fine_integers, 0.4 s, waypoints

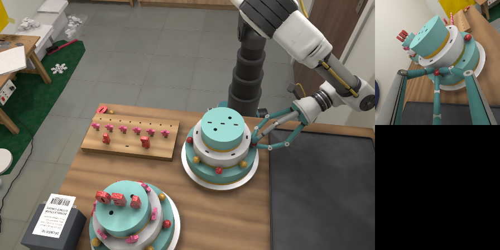R 502 -106 927, 26 -86 -43, -37 32 -87, 13, tips 0 -14 199, 11 5 198, -11 5 198. Base. Camera 962 -319 1638, -61 1 -79, 8 100 -4
50187,-10630,92716,-7334,25420,-16653,1255,0,-1412,19876,1070,459,19847,-1127,484,19831,0,0,0

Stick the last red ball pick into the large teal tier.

50144,-10623,92175,-7333,25416,-16652,100,0,-658,19676,338,-116,19541,-349,-23,19527,-23,-15,2
